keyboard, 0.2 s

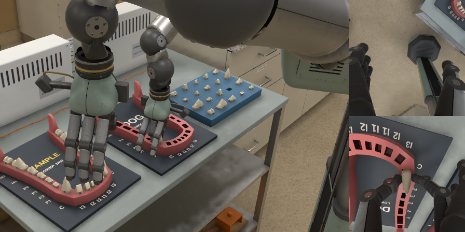R -9 815 1152, 0 100 1, -39 1 -92, 14, tips 0 -17 145, 23 89 139, 0 15 146, -23 89 139. L -107 479 641, 0 100 0, 18 0 98, 126, tips 0 76 145, 23 -74 147, 0 -74 147, -23 -74 147. Base. Camera 882, 3 54 84, 100 -5 0

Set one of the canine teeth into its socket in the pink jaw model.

R> f4 x14
